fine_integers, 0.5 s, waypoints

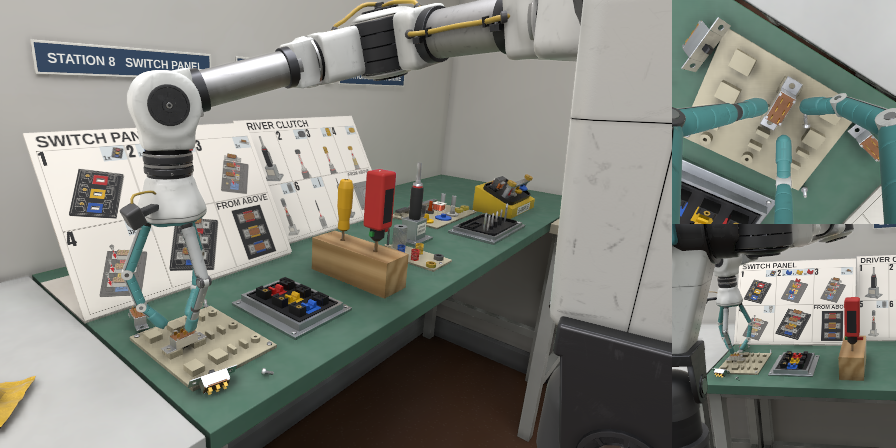R 518 -17 54, -1 0 -100, 99 -13 -1, 34, tips 0 -23 199, 20 12 200, -21 12 200. Camera 32 340 377, 52 -80 -30, -83 -55 4
51820,-1689,5411,-23562,-20638,90,3394,0,-2338,19934,1995,1164,19961,-2061,1156,19988

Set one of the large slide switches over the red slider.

51847,-1687,3018,-23527,-20595,185,3398,0,-2343,19930,1999,1177,19955,-2074,1153,19982
